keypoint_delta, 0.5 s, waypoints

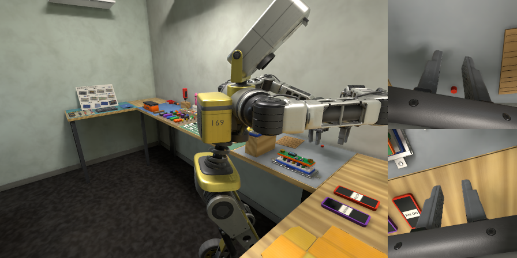R 641 348 770, 0 100 0, 83 0 57, 27. L 637 428 950, 10 99 3, -36 1 93, 28. Base. Camera 498, -1 33 94, 100 4 0

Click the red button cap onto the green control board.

R500500500 L590526567522497504508498500 B500500500
